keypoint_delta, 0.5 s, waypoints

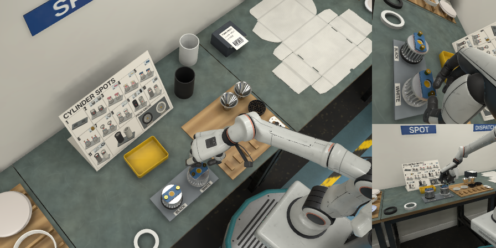R 132 1475 568, 1 100 1, -99 1 -13, 7, tips 24 46 154, 25 88 156, 9 62 105, -14 57 94, -31 55 84. Base. Camera 1566, 4 89 45, 100 -4 0

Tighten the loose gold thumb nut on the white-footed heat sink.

R497501499494499518507499476t500500500i500500500m500500500r500500500l500500500
